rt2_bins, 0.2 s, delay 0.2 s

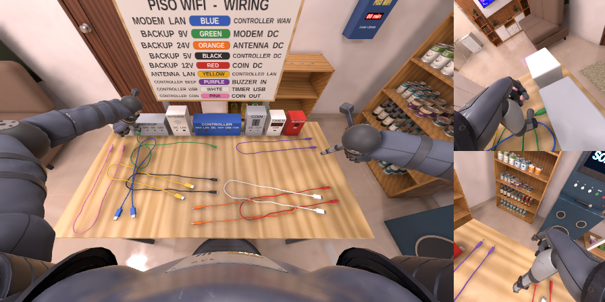R 451 -421 163, 34 3 -94, 10 -100 0, 72, tips 15 -12 123, 15 106 124, 6 43 74, -10 40 66, -21 39 60. L 637 467 70, 18 1 -98, 6 -100 0, 12, tips 16 -28 106, 17 -66 108, 7 -44 69, -10 -42 60, -22 -40 55. Base. Head 0 54. Camera 123 -1 624, 58 0 -81, 0 -100 0

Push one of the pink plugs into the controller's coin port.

0 127 127 128 128 128 128 65 128 128 128 128 128 128 128 128 128 128 128 128 128 128 128 108 155 126 126 128 131 225 128 128 128 128 128 128 128 128 128 128 127 129 128 129 129 128 128 128 128 128
